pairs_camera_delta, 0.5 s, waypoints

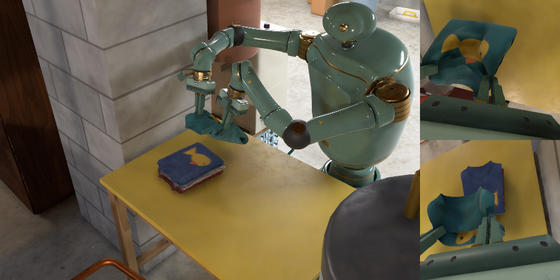R -41 -110 1684, -7 95 31, -68 -27 68, 5. L 56 -55 1602, -27 82 51, 62 55 -56, 7. Base. Camera 1098, -3 -82 -58

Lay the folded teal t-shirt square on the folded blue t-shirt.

R: position x=-62 y=+99 z=+26 rotation rx=-6.2 ry=-2.5 rz=+7.5 grip=-1 | L: position x=-65 y=+100 z=+24 rotation rx=-6.0 ry=-2.8 rz=+7.4 | base forward=+0 left=+0 turn_left=+0.0
